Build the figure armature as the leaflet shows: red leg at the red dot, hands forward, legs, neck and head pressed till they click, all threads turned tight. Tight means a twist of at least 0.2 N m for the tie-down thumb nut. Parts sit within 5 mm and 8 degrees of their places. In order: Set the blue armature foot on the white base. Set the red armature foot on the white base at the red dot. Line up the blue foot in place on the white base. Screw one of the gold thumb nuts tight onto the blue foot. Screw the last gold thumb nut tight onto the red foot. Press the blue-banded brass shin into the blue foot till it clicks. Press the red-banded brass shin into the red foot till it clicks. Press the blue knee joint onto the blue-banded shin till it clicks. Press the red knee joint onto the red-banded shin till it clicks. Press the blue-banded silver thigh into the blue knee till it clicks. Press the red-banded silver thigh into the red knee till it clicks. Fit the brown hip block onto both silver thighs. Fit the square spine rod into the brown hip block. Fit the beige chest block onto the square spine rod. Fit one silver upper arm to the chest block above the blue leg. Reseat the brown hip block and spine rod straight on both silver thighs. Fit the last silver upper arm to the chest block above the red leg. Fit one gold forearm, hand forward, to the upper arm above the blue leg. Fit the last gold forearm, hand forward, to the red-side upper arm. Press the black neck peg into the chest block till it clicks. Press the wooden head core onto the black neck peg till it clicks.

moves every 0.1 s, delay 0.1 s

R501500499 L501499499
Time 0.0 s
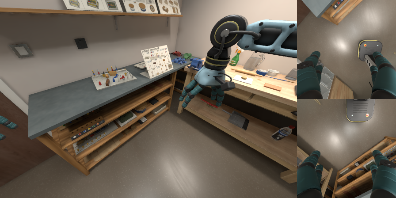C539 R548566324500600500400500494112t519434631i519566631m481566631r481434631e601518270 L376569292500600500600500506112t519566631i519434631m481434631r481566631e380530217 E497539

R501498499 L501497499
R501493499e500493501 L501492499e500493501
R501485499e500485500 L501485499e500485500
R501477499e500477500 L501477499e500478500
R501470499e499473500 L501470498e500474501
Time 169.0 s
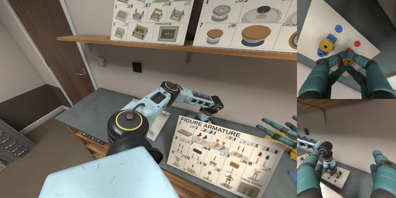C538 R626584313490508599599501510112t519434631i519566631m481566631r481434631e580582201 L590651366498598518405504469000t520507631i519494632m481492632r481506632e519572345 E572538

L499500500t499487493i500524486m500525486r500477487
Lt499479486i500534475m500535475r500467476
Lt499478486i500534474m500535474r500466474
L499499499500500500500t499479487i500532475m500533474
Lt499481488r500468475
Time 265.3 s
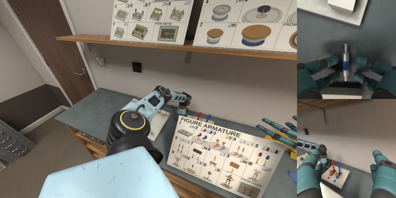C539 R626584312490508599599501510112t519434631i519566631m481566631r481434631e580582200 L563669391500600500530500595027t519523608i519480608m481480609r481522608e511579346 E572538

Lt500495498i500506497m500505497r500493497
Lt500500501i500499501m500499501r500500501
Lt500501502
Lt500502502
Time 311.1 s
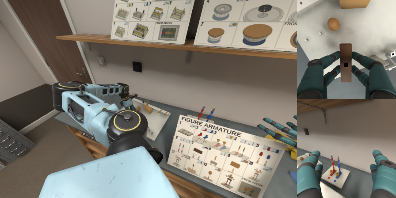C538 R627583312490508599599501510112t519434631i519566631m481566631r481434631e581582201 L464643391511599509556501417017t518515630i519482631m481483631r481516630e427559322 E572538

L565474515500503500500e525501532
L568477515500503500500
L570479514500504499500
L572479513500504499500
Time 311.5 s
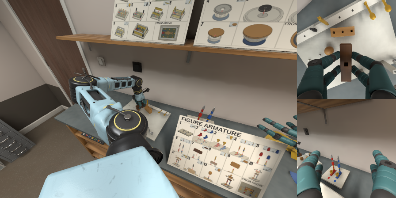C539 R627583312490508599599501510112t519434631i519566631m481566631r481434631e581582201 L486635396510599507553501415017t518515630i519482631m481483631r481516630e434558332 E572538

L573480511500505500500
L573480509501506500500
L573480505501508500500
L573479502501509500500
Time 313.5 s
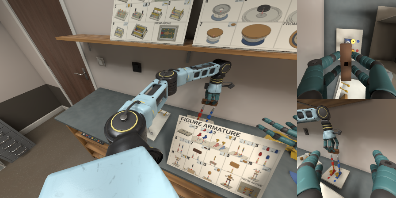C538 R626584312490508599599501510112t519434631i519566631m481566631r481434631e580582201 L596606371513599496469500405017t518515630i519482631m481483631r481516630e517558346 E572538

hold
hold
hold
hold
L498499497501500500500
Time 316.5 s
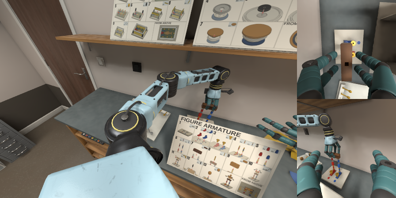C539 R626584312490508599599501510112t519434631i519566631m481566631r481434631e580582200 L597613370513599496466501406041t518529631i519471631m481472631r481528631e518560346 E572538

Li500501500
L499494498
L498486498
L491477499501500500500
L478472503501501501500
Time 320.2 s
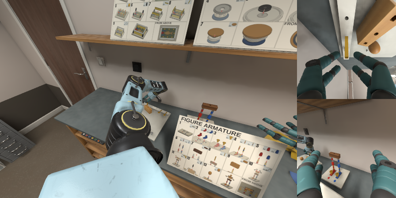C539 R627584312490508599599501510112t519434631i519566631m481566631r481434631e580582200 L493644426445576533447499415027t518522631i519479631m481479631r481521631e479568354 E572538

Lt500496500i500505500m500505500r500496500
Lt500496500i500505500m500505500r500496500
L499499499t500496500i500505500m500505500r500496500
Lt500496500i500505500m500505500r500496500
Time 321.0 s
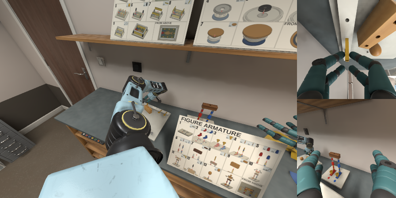C539 R627584312490508599599501510112t519434631i519566631m481566631r481434631e580582200 L493646426445576534447500415007t518513631i519490631m481490631r481513631e480569354 E572538

Lt500501500i500501500m500505500r500496500
Lt500499500i500503499m500501500r500499500
Lt500491496i500516492m500512493r500488494
Lt500481491i500527484m500524485r500476486
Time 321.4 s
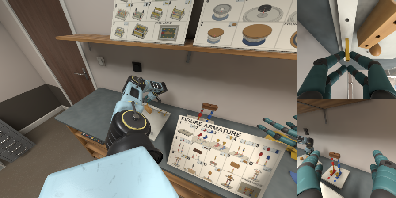C539 R627584312490508599599501510112t519434631i519566631m481566631r481434631e580582200 L493646426445576534447500415006t518513631i519491632m481494631r481509631e480569354 E572538

Lt500477487i500534477m500530478r500469479
L499494498r500471480
L499487498i500533477
L503475494499502500500
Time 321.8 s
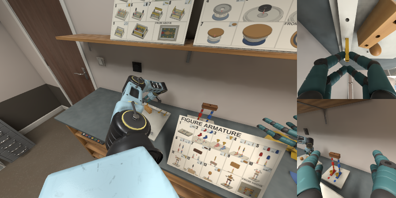C539 R627584312490508599599501510112t519434631i519566631m481566631r481434631e580582200 L493645426445576534447500415001t518510630i519492631m481497629r481506629e479569353 E572538

L509465489498504499500
L519459480497508498500
L529459471496512497500
L539462463495516497500
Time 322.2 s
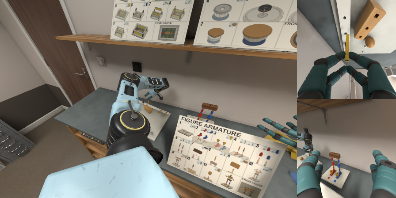C539 R627584312490508599599501510112t519434631i519566631m481566631r481434631e580582200 L497634422449578536442499419001t518510630i519492631m481497629r481506629e473565353 E572538

L545466458495519496500
L549469456495520496500
L550470455495521497500
L552471455496522497500
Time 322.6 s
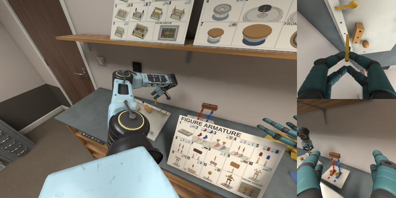C539 R627584312490508599599501510112t519434631i519566631m481566631r481434631e580582201 L513622409461582541425498434001t518510630i519492631m481497629r481506629e467561352 E572538

L554471456496522497500
L556471459497523497500
L558470461498523497500
L559471464500523498500
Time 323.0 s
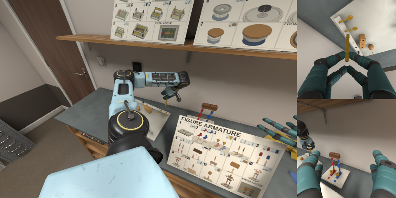C539 R627583312490508599599501510112t519434631i519566631m481566631r481434631e580582201 L532613395476585547410499456001t518510630i519492631m481497629r481506629e469561353 E572538

L560471466501523498500
L561471469502523498500e539500504
L562471473502523498500e542498502
L564471476503523499500e544497500
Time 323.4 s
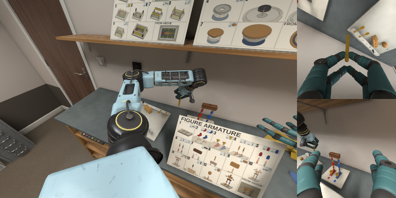C539 R627584312490508599599501510112t519434631i519566631m481566631r481434631e580582201 L553603385491585552402501482001t518510630i519492631m481497629r481506629e480562354 E572538

L564471479505523499500e546497498
L564472481506522499500e547496493
L564473482507522499500e546494491
L562477483507521499500
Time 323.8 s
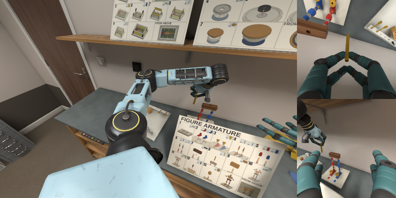C539 R626584312490508599599501510112t519434631i519566631m481566631r481434631e580582201 L576594378506582557400502508001t518510630i519492631m481497629r481506629e495561354 E572538

L557483484507519499500
L547492487507516499500
L533502490505511499500
L519506494504507499500
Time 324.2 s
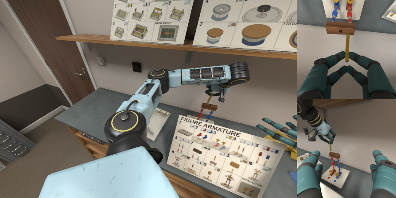C538 R626584312490508599599501510112t519434631i519566631m481566631r481434631e580582201 L595588374518578560404500529001t518510630i519492631m481497629r481506629e509559350 E572538

hold
L501502499t500480489i500534476
hold
L499500498500500500500
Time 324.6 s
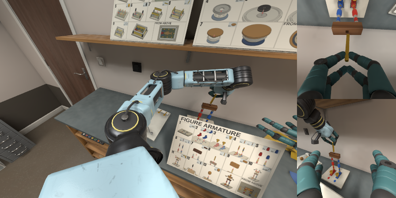C539 R626584312490508599599501510112t519434631i519566631m481566631r481434631e580582201 L599590373521576561406500533001t518510630i519492631m481497629r481506629e511560349 E572538

hold
hold
L498500499499499497500
L497501499499497495500
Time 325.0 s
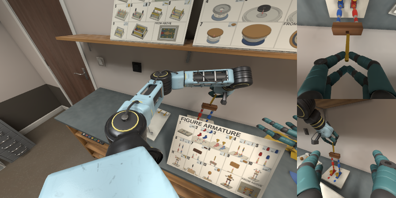C538 R626584312490508599599501510112t519434631i519566631m481566631r481434631e580582201 L599590373521576561406500533001t518510630i519492631m481497629r481506629e511560349 E572538

L497502499
L498504499
L499505499
L500506498
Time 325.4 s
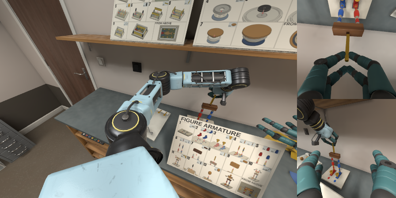C539 R626584312490508599599501510112t519434631i519566631m481566631r481434631e580582201 L598592373523576561405504531001t518510630i519492631m481497629r481506629e510561349 E572538

L499505498
L499505498
L499505499
L499505499
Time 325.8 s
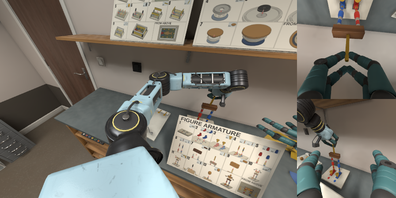C539 R626584312490508599599501510112t519434631i519566631m481566631r481434631e580582201 L598594373523576561405504531001t518510630i519492631m481497629r481506629e510561350 E572538

L499505499
L499505499
L499506498
L499506498
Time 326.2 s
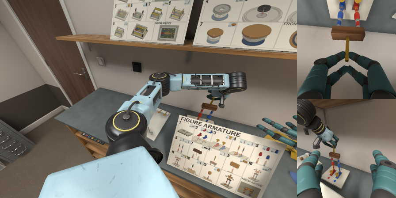C538 R626584312490508599599501510112t519434631i519566631m481566631r481434631e580582201 L598596373523576561405504531001t518510630i519492631m481497629r481506629e510562350 E572538

L499505498
L499505499
hold
hold
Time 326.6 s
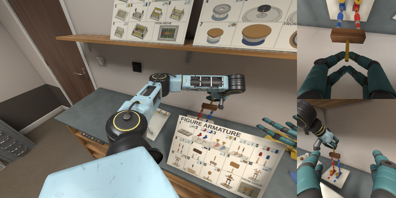C538 R626584312490508599599501510112t519434631i519566631m481566631r481434631e580582201 L599598373523576561405504531001t518510630i519492631m481497629r481506629e510563350 E572538

hold
Lt500489496i500519490m500515492r500484492
Lt501500500i500501500m500501500r500501500
Lt500502500i500498500m500498500r500502500
Lt500504500i500496500m500496500r500504500
Lt500511500i500487499m500486500r500510500
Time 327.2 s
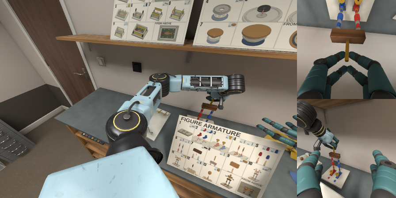C538 R626584313490508599599501510112t519434631i519566631m481566631r481434631e580582201 L599598373523576561405504531005t519512630i519491632m481495630r481509630e510563350 E572538

Lt500524500i500472498m500474501r500523501
Lt500524500i500472499m500471501r500527501
Lt500517501i500481500m500477501
hold
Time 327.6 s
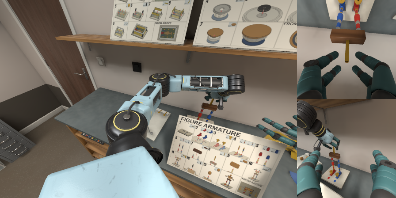C539 R626584312490508599599501510112t519434631i519566631m481566631r481434631e580582201 L598599373523576561405504531045t519531631i519470631m481475631r481526631e510563350 E572538

Lr500506500
hold
hold
L499495498
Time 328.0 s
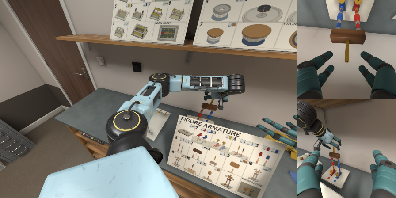C539 R626584312490508599599501510112t519434631i519566631m481566631r481434631e580582201 L598599373523576561405504531061t519539631i519462631m481462631r481538631e510563350 E572538

L499487498
L493478500500499500500
L483471504499496500500
L468474509499492501500
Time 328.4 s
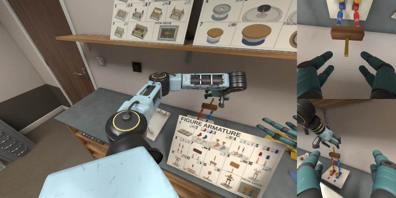C539 R626584312490508599599501510112t519434631i519566631m481566631r481434631e580582201 L597594373523576561405504530061t519539631i519462631m481462631r481538631e509562350 E572538

Re500498503 L454486514499487502500e475493508
L443498519499484503500
L436508521499482503500
L434513522499482503500
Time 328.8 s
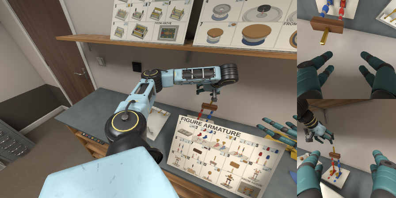C538 R626583312490508599599501510112t519434631i519566631m481566631r481434631e580582201 L582590379512577562401503516061t519539631i519462631m481462631r481538631e501560352 E572538

L433517522500481503500
L433520522501481503500
L433522521502481504500
L434525521502481504500
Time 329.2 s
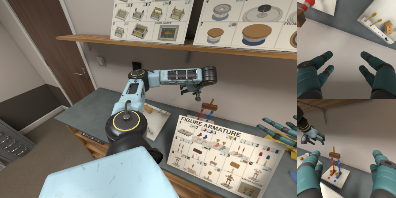C539 R626583312490508599599501510112t519434631i519566631m481566631r481434631e580582201 L559596387497577564400500495061t519539631i519462631m481462631r481538631e486561354 E572538

L435527521503481503500
L436530520504481503500
L437531520505482503500
L438533519505483503500
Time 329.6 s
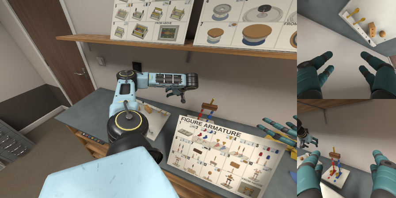C539 R626584312490508599599501510112t519434631i519566631m481566631r481434631e580582201 L537606394480574564404498473061t519539631i519462631m481462631r481538631e473561353 E572538

L440535519506483503500
L443537518506484503500
L446538517507485502500
L450540515506486502500
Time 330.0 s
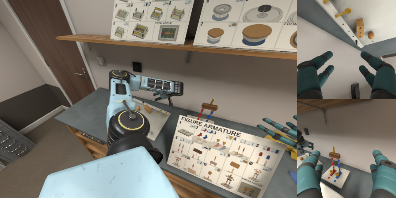C539 R627583312490508599599501510112t519434631i519566631m481566631r481434631e580582201 L517618401465569564411497454061t519539631i519462631m481462631r481538631e464560351 E572538

L455541514506488502500
L462543511505490502500
L470544509505492501500
L479541505504494501500
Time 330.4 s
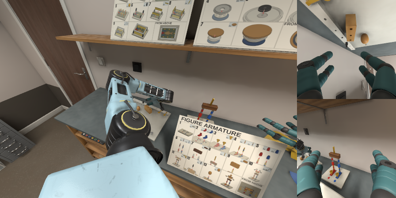C539 R627583312490508599599501510112t519434631i519566631m481566631r481434631e581582201 L502633406455563563418499442061t519539631i519462631m481462631r481538631e462560351 E572538

L487534502
L494523500
hold
hold
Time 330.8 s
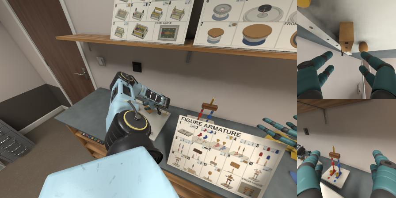C539 R627584312490508599599501510112t519434631i519566631m481566631r481434631e580582200 L497644408451561562421500439061t519539631i519462631m481462631r481538631e466563352 E572538

L499500498
hold
hold
L500509499t500495500i500505500m500505500r500495500
L500518499500501499500
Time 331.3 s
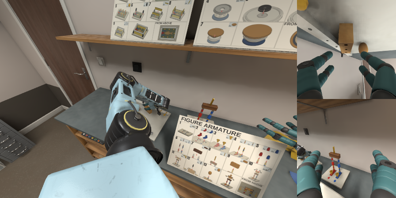C539 R627584312490508599599501510112t519434631i519566631m481566631r481434631e580582201 L497645408452561562421500439061t519539631i519462631m481462631r481538631e467564352 E572538

L500525499i500505500m500505500r500495500
L499526499t500495500i500505500m500505500r500495500
L499523499t500495500i500505500m500505500r500495500
L499518498t500495500i500505500m500505500r500495500
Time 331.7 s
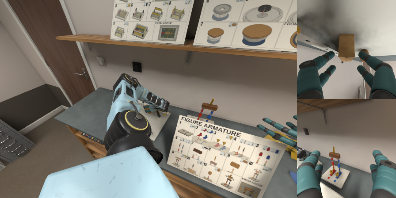C539 R627584312490508599599501510112t519434631i519566631m481566631r481434631e580582201 L497652408452562563420500439051t519534631i519467631m481467631r481534631e470567353 E572538

L499510498t500494500i500505500m500505500r500495500
Lt500494500i500505500m500505500r500495500
Lt500494500i500505500m500505500r500495500
Lt500494500i500505500m500505500r500495500
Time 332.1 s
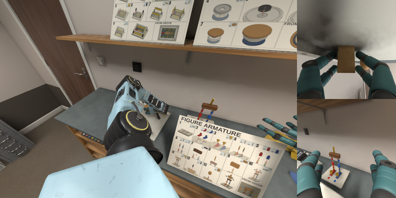C539 R627584312490508599599501510112t519434631i519566631m481566631r481434631e580582200 L497657408453562563420500440038t519527632i519472631m481472631r481528631e473569353 E572538

Lt500494500i500505500m500506500r500495500
Lt500494500i500505500m500505500r500495500
Lt500494500i500505500m500505500r500495500
Lt500499500i500505500m500501500r500495500
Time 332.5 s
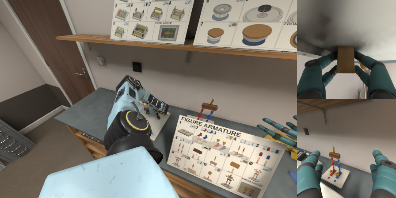C539 R627584312490508599599501510112t519434631i519566631m481566631r481434631e580582201 L497657408453562563420500440026t519520632i519477631m481478631r481523631e473569353 E572538

Li500500499r500495500
Lt500493498i500508498m500508498r500494498
L500495499t500483493i500521491m500522491r500481492
L501488499498501500500t500476489i500534484m500535483r500469484
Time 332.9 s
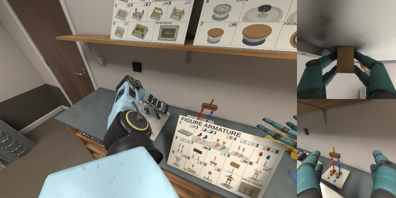C539 R627584312490508599599501510112t519434631i519566631m481566631r481434631e580582201 L497657408453562563420500440025t519519632i519478631m481478632r481519631e473569353 E572538

L505477497493506501500t500475487i500537480m500537479r500466481
L512468494486512501500i500537480
L519462491480520502500t500476488
L524461489475527501500
